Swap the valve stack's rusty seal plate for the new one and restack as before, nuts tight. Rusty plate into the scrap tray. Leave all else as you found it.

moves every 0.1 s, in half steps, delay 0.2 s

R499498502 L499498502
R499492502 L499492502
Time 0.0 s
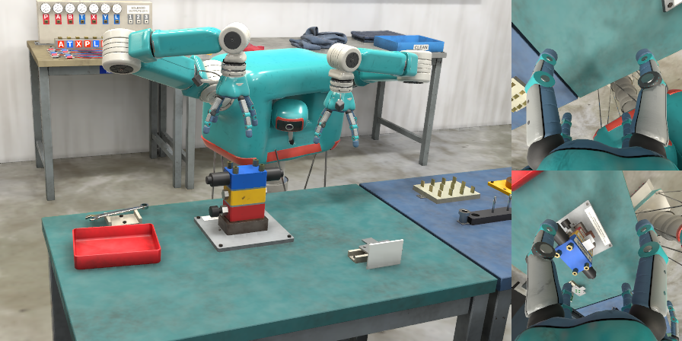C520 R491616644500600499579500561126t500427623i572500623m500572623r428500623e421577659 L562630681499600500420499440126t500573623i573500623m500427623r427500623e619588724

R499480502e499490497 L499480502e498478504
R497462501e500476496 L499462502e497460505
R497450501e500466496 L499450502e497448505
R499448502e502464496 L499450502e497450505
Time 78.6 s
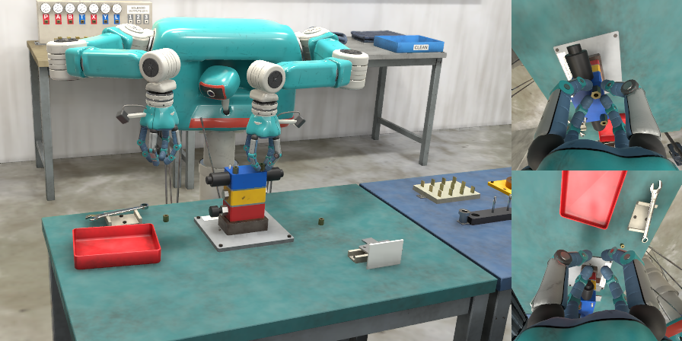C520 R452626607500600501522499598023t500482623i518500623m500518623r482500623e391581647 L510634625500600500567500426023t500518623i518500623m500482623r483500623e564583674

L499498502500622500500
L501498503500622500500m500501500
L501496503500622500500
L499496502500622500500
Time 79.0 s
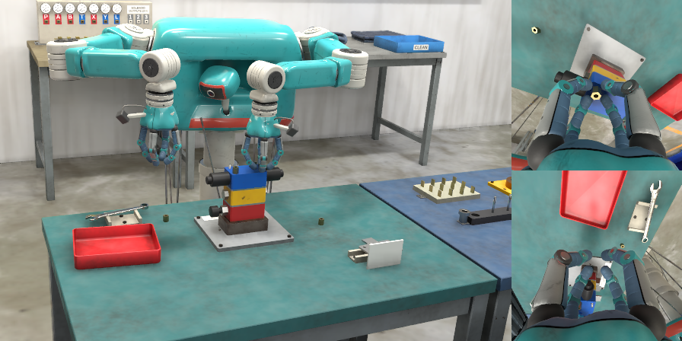C520 R452626607500600501522499598023t500482623i518500623m500518623r482500623e391581647 L510634625500600500484500401023t500518623i518500623m500482623r483500623e564582674

L499498502501622498500
L499498502501622498500e496504498
L499498502502622501500
L502496501502622501500
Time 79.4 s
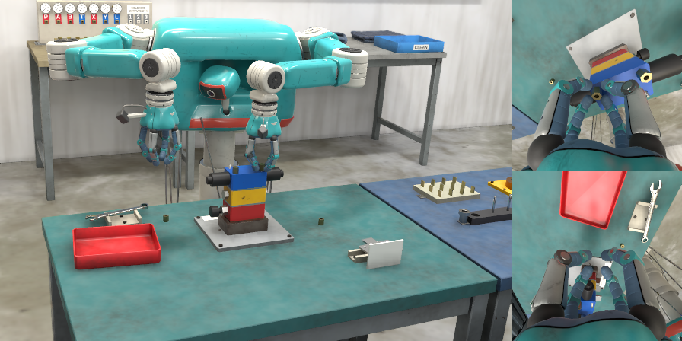C520 R452626607500600501522499598023t500482623i518500623m500518623r482500623e391581647 L510634625500600500413500450022t500518623i518500623m500482623r483500623e564582674

L502496501500622500500
L501498503500624500500
L499498502501622498500
L499498502501622498500
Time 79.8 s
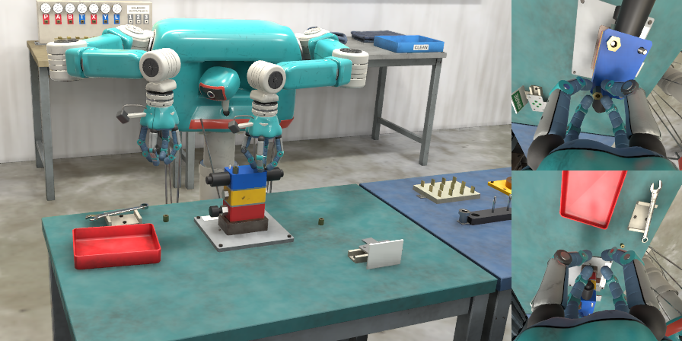C520 R452626607500600501522499598023t500482623i518500623m500518623r482500623e391581647 L510634625500600500407500537022t500518623i518500623m500482623r483500623e564582674

L499498502502622501500
L501498503502622501500
L501498503500622500500
L499498502501622498500t500495500i496500500m500504500r505500500
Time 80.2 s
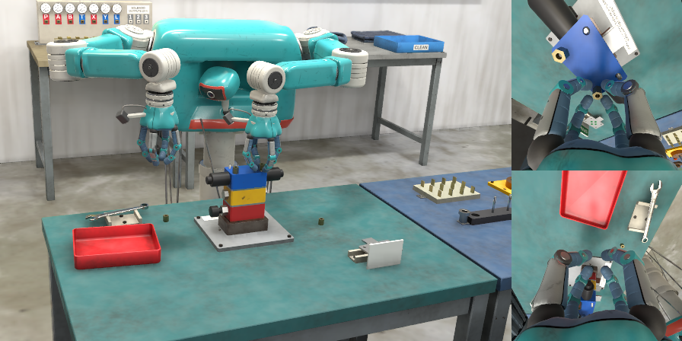C520 R452626607500600501522499598023t500482623i518500623m500518623r482500623e391581647 L510634625500600500471500596022t500518623i518500623m500482623r483500623e564582674

L499498502501622498500i495500500m500505500
L499496502502614501500t500495500m500505500r506500500
L499496502502572501500t500494500i495500500m500506500r506500500
L499498502500528500500t500499500i495500500m500506500r506500500
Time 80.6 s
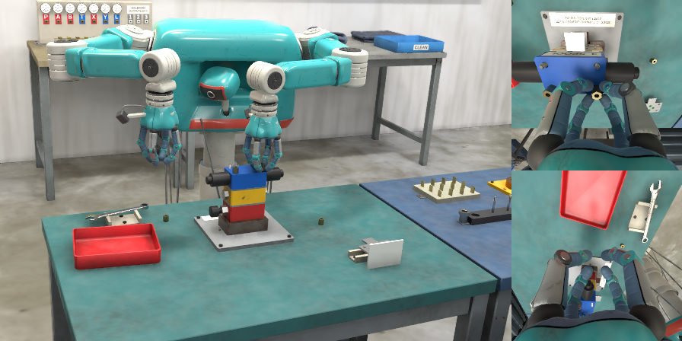C520 R452626607500600501522499598023t500482623i518500623m500518623r482500623e391581647 L510634625500600500555500583014t500514624i514500623m500486623r487500624e564582674

L499498502i499500500m500501500r506500500
Lt500495497i495500497m500506497r505500497
L499498502500490500500t500489494i488500493m500513492r512500492
L499498502500450500500t500484492i481500488m500519488r519500487
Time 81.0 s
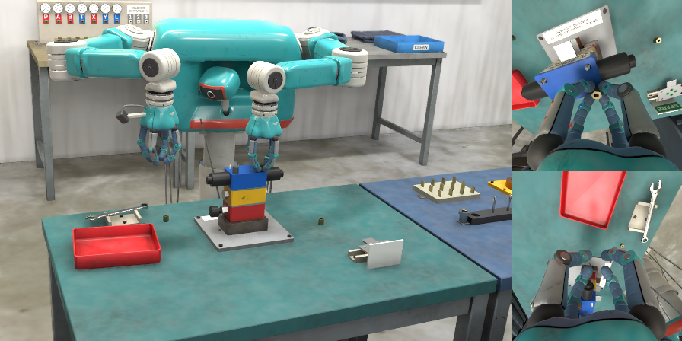C520 R452626607500600501522499598023t500482623i518500623m500518623r482500623e391581647 L510634625500600500565500576012t500513624i513500624m500488624r490500625e564582674

L499496502498406499500t500485492i480500488m500520487r520500487
L498496504498384499500r518500488
L497496501497378501500m500519488e500508500
L497496501497378501500
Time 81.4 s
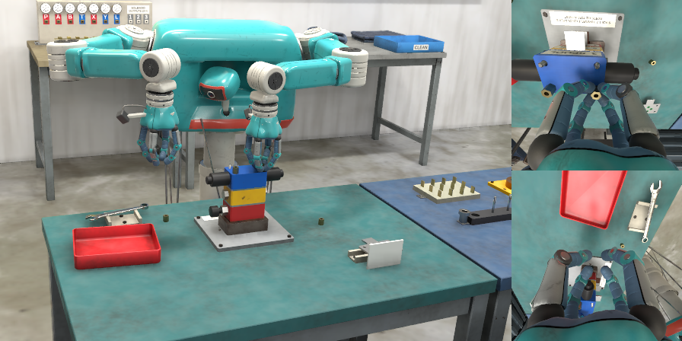C520 R452626607500600501522499598023t500482623i518500623m500518623r482500623e391581647 L511634626501600500514500599008t500511623i512500623m500489623r491500623e564582674

L497496501497378501500
L497496501497378501500
L498496499497378501500
L498494499497378501500
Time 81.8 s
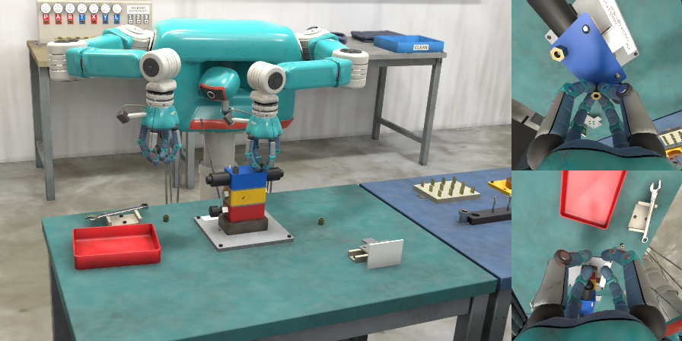C520 R452626607500600501522499598023t500482623i518500623m500518623r482500623e391581647 L511634626500600500431500572008t500511623i512500623m500489623r491500623e564583674

L498494499498376499500
L499496497498376499500
L499496497497378501500
L499494497497378501500
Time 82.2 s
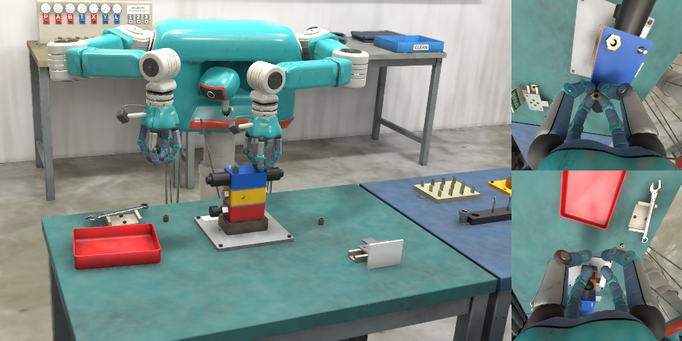C520 R452626607500600501522499598023t500482623i518500623m500518623r482500623e391581647 L510634626500600500400500491008t500511623i512500623m500489623r491500623e564583674

L501494498498378499500
L501496498498378499500
L501496498498376499500e498506499
L503494499498376499500
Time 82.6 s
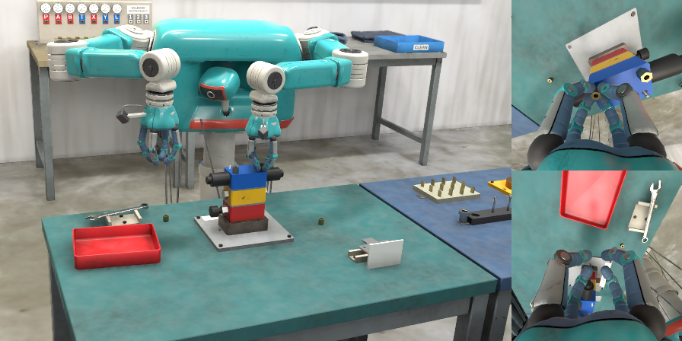C520 R452626607500600501522499598023t500482623i518500623m500518623r482500623e391581647 L510634626500600500445500417008t500511623i512500623m500489623r491500623e564582674

L503494499498378499500
L503494499498378499500
L504494500498378499500m501520488r517501489
L504496502498378499500i480501488m501519488
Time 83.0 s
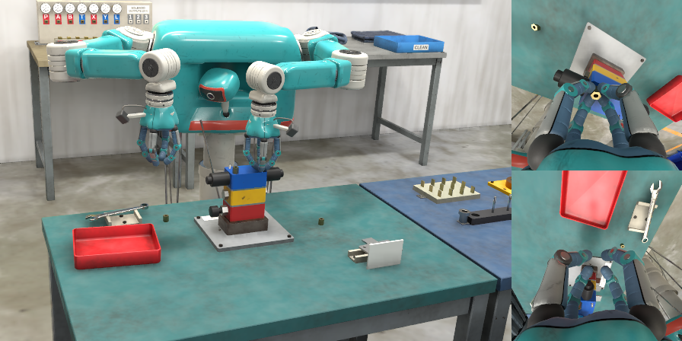C520 R452626607500600501522499598023t500482623i518500623m500518623r482500623e391581647 L510634626500600500531500405008t500511623i512500623m500489623r491500623e564583674

L504494502498378499500m501519488
L503494504498376499500m502519488e500506500
L503494504500376500500m502520488
L501494503499378502500m502520488
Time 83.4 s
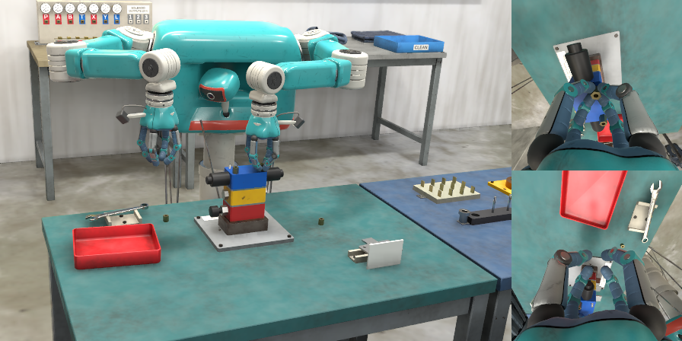C520 R452626607500600501522499598023t500482623i518500623m500518623r482500623e391581647 L510634625500600500594500465008t500511623i512500623m500489623r491500623e564584674

L500494504498386499500t500489494i484500491m501515491r513500492
L500494504498428499500t500496499i494500498m500505498r505500498
L498494504500482500500t500501500i501500500m500499500r499500500
L498494504500546500500t500502500i502500500m500498500r498500500
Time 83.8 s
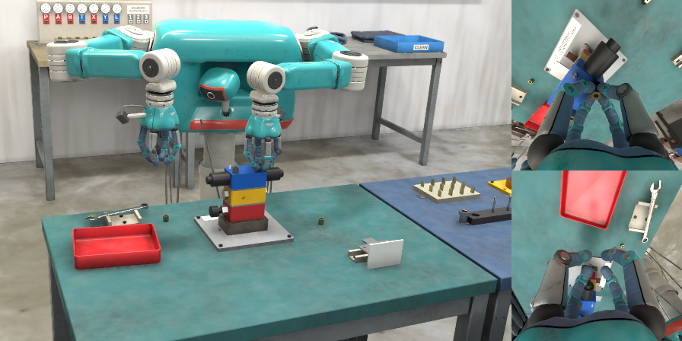C520 R452627607500600501522499598023t500482623i518500623m500518623r482500623e391581647 L510634625501600500592500539009t500511624i512500623m500489623r491500623e564584674

L498496504500594500500t500503499i503500499m500497499r497500499
L501496503502618501500t500504499i504500499m500496499r497500499
L501498503503622499500t500504500i505500500m500495500r494500500
L501498503500622500500t500503500i503500500
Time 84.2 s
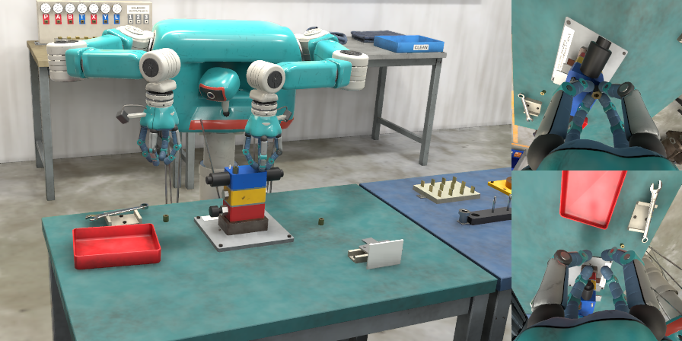C520 R452626607500600501522499598023t500482623i518500623m500518623r482500623e391581647 L510634626500600500599500484015t500515623i515500623m500486623r487500623e564584674

L499498502500622500500r496500500
L499498502500622500500
L499498502501622498500t500495500i497500500m500504500r505500500
L499498502501622498500i496500500m500505500r504500500
